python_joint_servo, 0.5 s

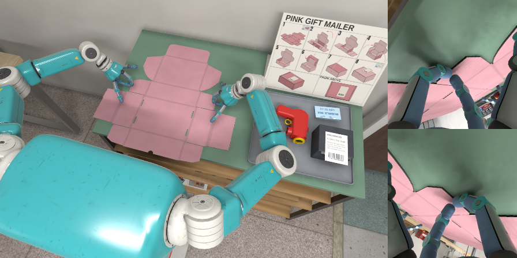R joints 54 45 -39 76 -85 80 27, 542 -196 835, -1 59 -81, -100 -4 -1, 126, tips 0 -94 110, 10 0 122, 0 92 111, -4 0 121. L joints 64 55 -63 85 -72 61 35, 529 188 835, 3 -57 -82, 100 5 1, 126, tips 0 95 109, 10 0 122, 0 -92 111, -4 0 121. Torso joints 378. Base. Camera -16 -289 1723, 42 15 -90, 29 -96 -2
right.servo_j([0.935, 0.777, -0.679, 1.332, -1.492, 1.390, 0.477])
right.gripper.move(0.126)
right.move_thumb(0.000, -0.094, 0.110)
right.move_index(0.010, 0.000, 0.122)
right.move_middle(0.000, 0.092, 0.111)
right.move_ring(-0.004, 0.000, 0.121)
left.servo_j([1.109, 0.968, -1.098, 1.483, -1.263, 1.067, 0.612])
left.gripper.move(0.126)
left.move_thumb(0.000, 0.095, 0.109)
left.move_index(0.010, 0.000, 0.122)
left.move_middle(0.000, -0.092, 0.111)
left.move_ring(-0.004, 0.000, 0.121)
torso.move(0.378)
base.move(0.000, 0.000, 0.000)

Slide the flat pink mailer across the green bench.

right.servo_j([0.949, 0.775, -0.677, 1.350, -1.478, 1.397, 0.502])
right.move_index(0.000, 0.000, 0.122)
right.move_middle(0.000, 0.093, 0.111)
left.servo_j([1.126, 0.969, -1.092, 1.499, -1.253, 1.076, 0.633])
left.move_index(0.000, 0.000, 0.122)
left.move_middle(0.000, -0.093, 0.112)
base.move(0.000, 0.000, 0.001)
